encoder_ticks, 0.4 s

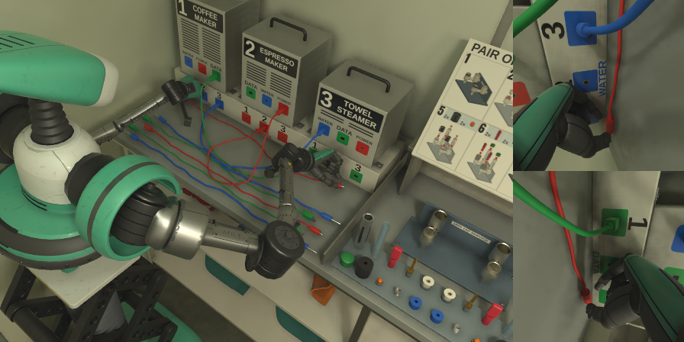R joints 54 48 -63 89 7 -64 16, 630 -349 25, 24 -72 -65, 95 32 0, 13, tips 15 27 124, 15 66 125, 6 43 74, -10 40 66, -21 40 59. L joints 33 13 -20 84 -23 -66 -13, 644 287 25, 22 74 -64, -96 29 0, 12, tips 15 -27 124, 15 -66 125, 6 -43 74, -10 -41 66, -22 -39 60. Torso joints 291. Base. Camera -272 -699 983, 58 41 -71, 61 -79 4
2666,2591,1336,3058,2128,1321,2231,13,15,27,124,15,66,125,6,43,74,-10,40,66,-21,40,59,2428,2196,1817,2999,1791,1297,1903,12,15,-27,124,15,-66,125,6,-43,74,-10,-41,66,-22,-39,60,291,0,0,2048

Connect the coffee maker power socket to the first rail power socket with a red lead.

2655,2583,1332,3042,2112,1335,2243,12,16,27,125,15,66,125,6,43,74,-10,41,66,-21,40,59,2423,2191,1814,2978,1776,1313,1923,13,15,-27,125,15,-66,125,6,-43,75,-10,-41,66,-21,-39,60,291,0,0,2048
